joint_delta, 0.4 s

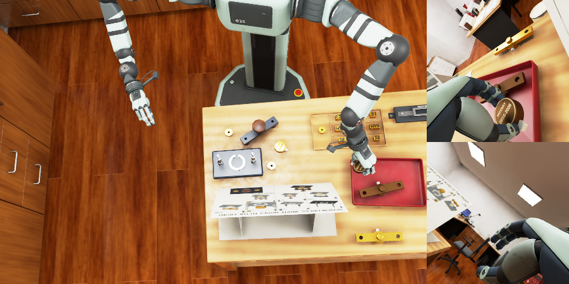R joints 125 79 10 112 -39 -8 -94, 501 -289 197, 58 47 -67, 61 29 74, 38, tips 12 14 104, 20 65 105, 5 65 105, -8 34 56. L joints 119 54 28 99 53 26 4, 489 457 88, 0 0 -100, -60 -80 0, 36, tips 13 -14 104, 20 -63 105, 6 -63 105, -9 -36 47. Torso joints 829. Base. Camera 974 224 1637, -29 -18 -94, -23 97 -11

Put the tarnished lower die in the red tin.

R497499501499498500500499t500500500i500499500m500500500r500500500 L503536479474473500461485t503472492i499514497m500514496r500500500 B500500500
